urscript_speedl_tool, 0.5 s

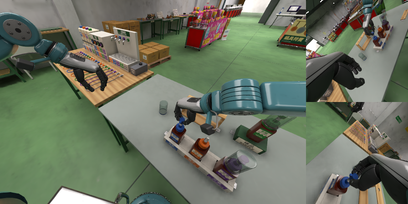R 121 346 249, 0 100 2, -56 -1 83, 14, tips 16 31 124, 24 60 126, 6 60 125. L -228 249 334, 0 100 0, -92 0 -39, 22, tips 15 -29 124, 24 -65 126, 7 -65 126. Base. Head 12 45. Camera 1341, 0 70 71, 100 0 0

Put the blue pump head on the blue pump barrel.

speedl(in_tool([0.000, 0.000, 0.000, 0.00, 0.00, 0.00]), a=5) # right
rq_move(178) # right
set_thumb([-0.001, -0.021, 0.002]) # right
set_index([0.000, 0.021, 0.000]) # right
set_middle([0.000, 0.020, 0.001]) # right
speedl(in_tool([0.000, 0.000, 0.000, 0.00, 0.00, 0.00]), a=5) # left
rq_move(197) # left
set_thumb([0.000, 0.000, 0.000]) # left
set_index([0.000, 0.000, 0.000]) # left
set_middle([0.000, 0.000, 0.000]) # left
set_base([0.000, 0.000, 0.000])
set_head([0.00, 0.00])
